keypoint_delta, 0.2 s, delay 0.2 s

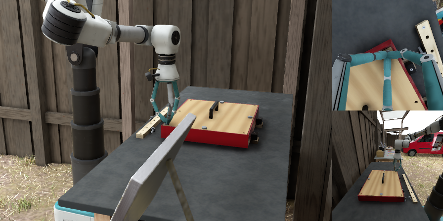R 5 446 1324, 1 100 0, -24 0 97, 0, tips 0 -8 199, 5 2 197, -4 2 197. Base. Camera 521, 0 30 96, 100 0 0

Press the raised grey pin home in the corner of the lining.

R499500501498501500498501500t500502500i499501501m501501501 B500500500
